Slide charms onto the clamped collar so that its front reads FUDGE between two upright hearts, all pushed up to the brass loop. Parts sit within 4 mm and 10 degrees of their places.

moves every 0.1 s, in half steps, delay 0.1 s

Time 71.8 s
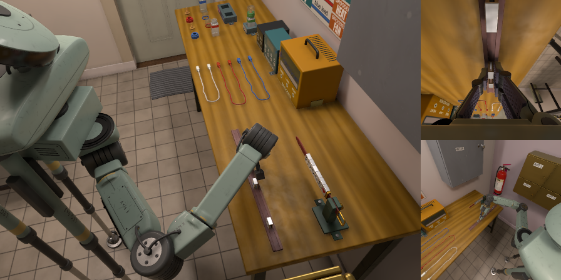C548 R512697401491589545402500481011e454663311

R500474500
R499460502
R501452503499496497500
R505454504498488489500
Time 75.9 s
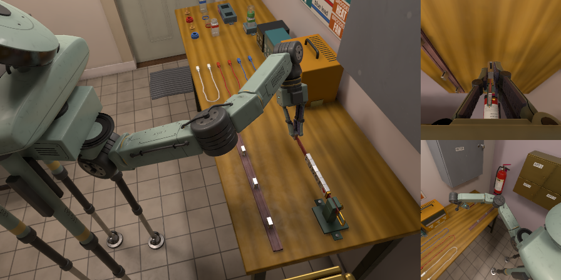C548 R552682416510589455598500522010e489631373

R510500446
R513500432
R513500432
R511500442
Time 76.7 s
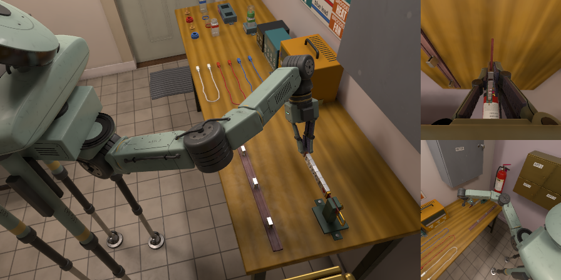C548 R555682398510589456598500522010e486630361

hold
hold
hold
R499500497498500499514
hold
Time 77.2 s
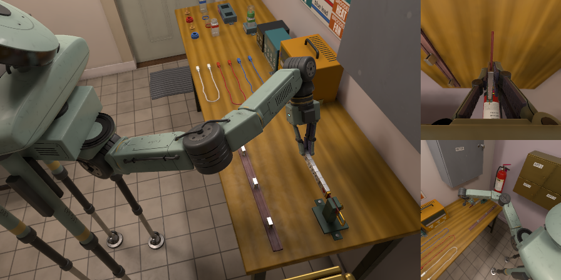C548 R556682396510589456598500522010e485630360

R500502500
R501500503499500502540
R500486504499500502540
R497470501500500500540
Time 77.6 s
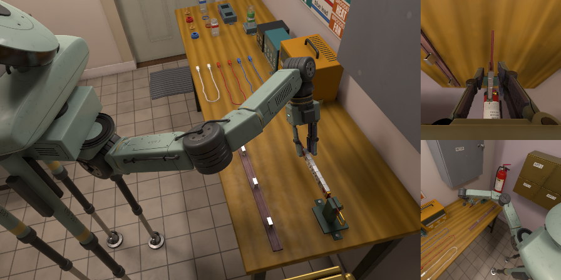C548 R556682396510589455598500522032e485630360

R489452500501500498540
R478442496501500496540
R451452494504496489540
R424468491509494482540
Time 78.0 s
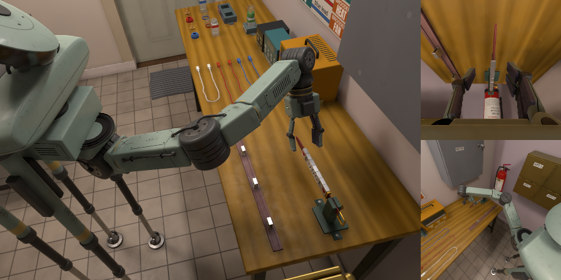C548 R553673396511589455598499522067e483626359

R408482489512494475540
R401488490512494473535e431492399
R417494492509496482500e456518424
R445496494505498491500e476520455
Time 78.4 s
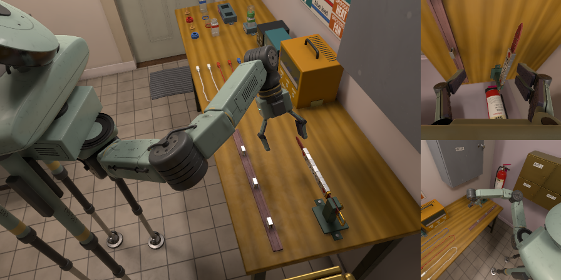C548 R535668394529588463594480526103e470620340

R471500498
R485500499
hold
hold
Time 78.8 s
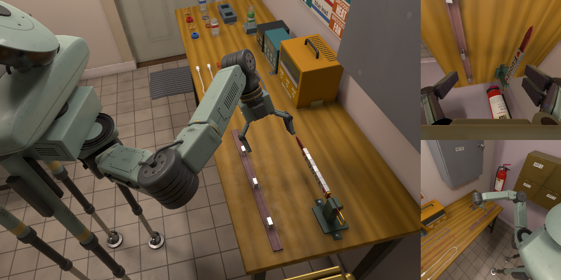C548 R527667393533588465593475527120e466622334

R500500500
hold
hold
hold
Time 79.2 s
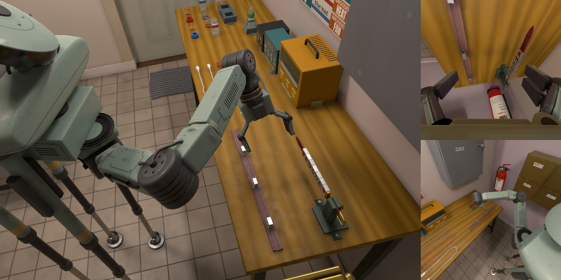C548 R527667393533588465593476526120e466622334

hold
hold
hold
hold
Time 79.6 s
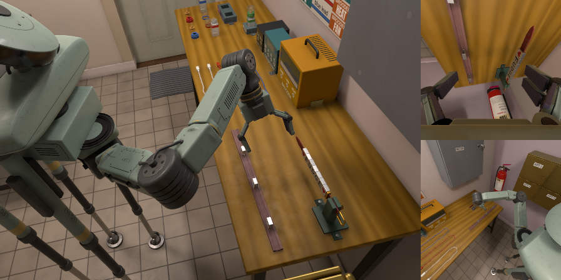C548 R527667393532588465593476526120e466622334

hold
hold
hold
hold
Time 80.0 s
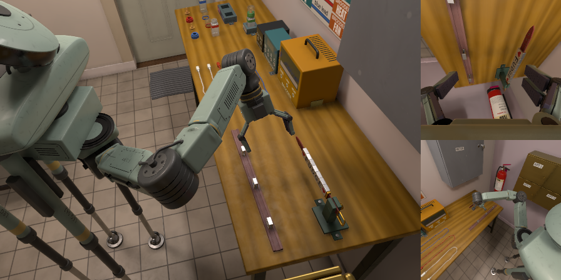C548 R527667393532588465593476526120e466622334

done
